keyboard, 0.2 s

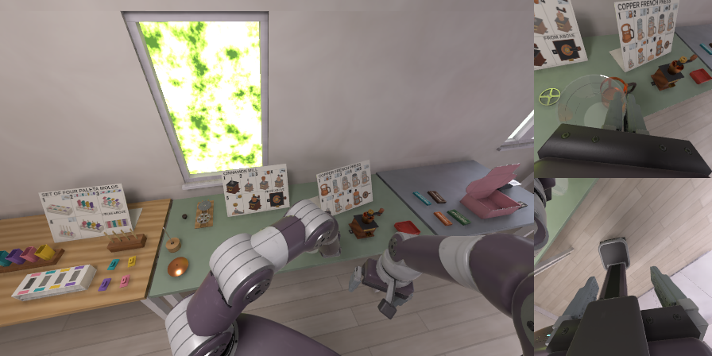R 287 581 196, 0 100 0, 93 0 -37, 94. L 255 722 499, 23 63 74, 95 0 -30, 10. Base. Camera 1867, 0 65 76, 100 0 0

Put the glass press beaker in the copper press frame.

L> d9 f3 s3 e1 x10
